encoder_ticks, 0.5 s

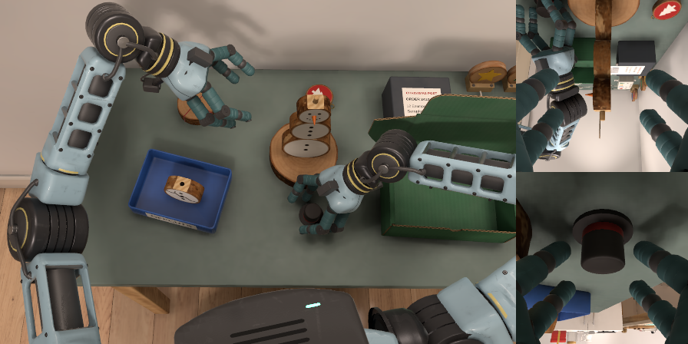R joints -43 112 31 132 -56 45 32, 342 -142 34, -6 57 -82, -99 -10 0, 47, tips 19 -31 131, 19 32 131, -19 32 131, -19 -31 131. L joints 79 11 -44 71 -80 97 45, 498 -47 240, -20 -70 -68, 96 -27 -1, 65, tips 19 41 131, 19 -41 131, -19 -41 131, -19 41 131. Torso joints 548. Base. Camera 88 17 975, 35 -9 -93, -21 -98 1
1561,3328,2395,3554,1411,2560,2408,47,19,-31,131,19,32,131,-19,32,131,-19,-31,131,2949,2177,1552,2851,1140,3146,2558,65,19,41,131,19,-41,131,-19,-41,131,-19,41,131,548,0,0,2048

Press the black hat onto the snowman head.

1561,3327,2395,3554,1411,2559,2408,31,19,-22,131,19,24,131,-19,22,131,-19,-21,132,2949,2177,1552,2851,1140,3146,2558,66,19,41,131,19,-41,131,-19,-41,131,-19,41,131,548,0,0,2048
